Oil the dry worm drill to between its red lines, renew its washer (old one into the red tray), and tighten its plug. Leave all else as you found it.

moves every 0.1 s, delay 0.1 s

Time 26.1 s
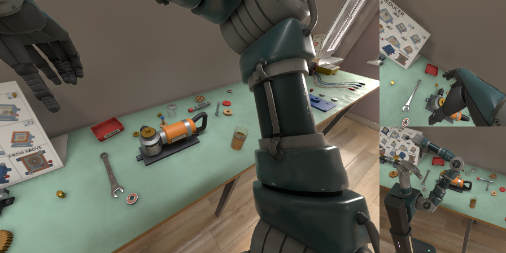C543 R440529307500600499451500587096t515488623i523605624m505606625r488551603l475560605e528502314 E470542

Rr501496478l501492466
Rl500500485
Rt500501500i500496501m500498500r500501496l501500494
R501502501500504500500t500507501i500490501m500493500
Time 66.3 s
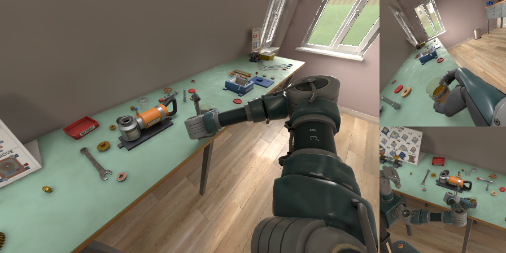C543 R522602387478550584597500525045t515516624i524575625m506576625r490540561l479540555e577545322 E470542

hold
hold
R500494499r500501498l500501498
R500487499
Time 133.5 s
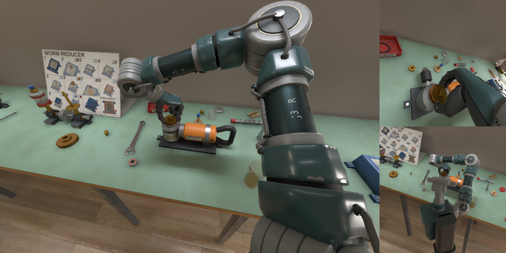C543 R482584356500600500583501556044t514515624i524575625m506575625r490541559l479540553e538514322 E470542

R500500499500556500500t503508499r500501501l500500501
R500500500500556500500e479514505
R500500500500555500500
R500500499501555500500
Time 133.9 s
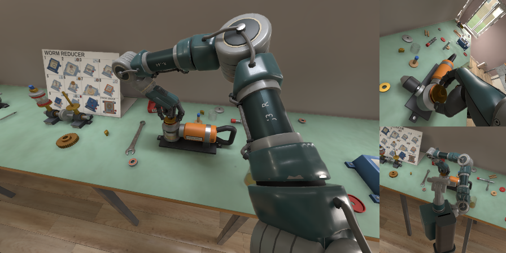C543 R482584356500600500598500478044t514516624i524575625m506575625r490541560l478541554e527519325 E470542

R500500500501556500500
R500500500500556500500t503507500i499496500
R501501500500556500500e517506505
R501501500500556500500e529506504
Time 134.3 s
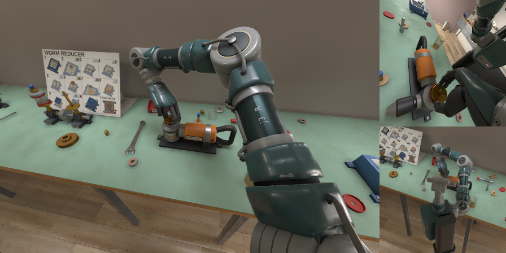C543 R482584356500600500553500415043t515517624i524576625m506575625r490541560l478541554e528524327 E470542

R501500499501556500500e540508504
R501501499500556500500e550512502
R501501499500556500500e555512498
R501501499500556500500
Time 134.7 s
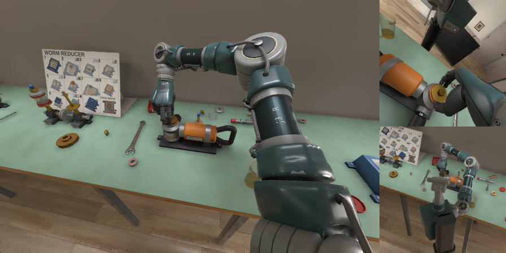C543 R482584356501600500476500403044t516517624i523576625m506575625r490541560l478541554e543526328 E470542

R501501498501556500500e557507488
R501501498501556501500t500507499
R501501498501555501500e548506483
R501501498501553501500
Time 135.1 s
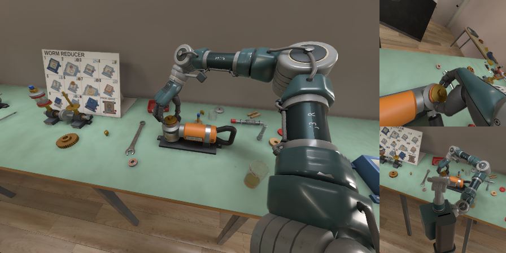C543 R482585356501600500413501450043t515517624i523576625m506575625r490541560l478541554e565529323 E470542

R501501498500545501500e529502485
R500501498500537501500
R500501498500526500500
R500501498501516500500
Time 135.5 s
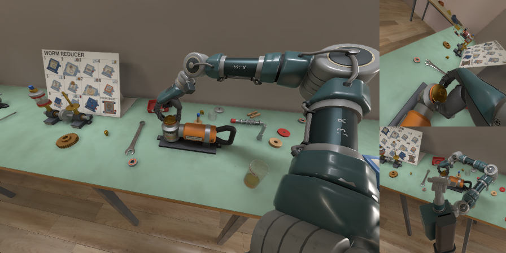C543 R482584357500600499401500514043t515517624i523576625m506575625r490541560l478541554e577528317 E470542

R500501498501508500500
hold
hold
Rt502506499
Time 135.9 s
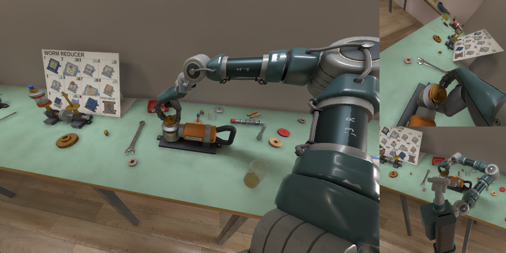C543 R482584357500600500404500529043t515518624i523576625m506575625r490541560l478541554e578525315 E470542

R500502498t501503500i500498500m500498500
R500503498500499500500t499500500i500501500m500501500
R500502498500496500500t500499500
R501500498500493500500t500499500i500502500m500502500
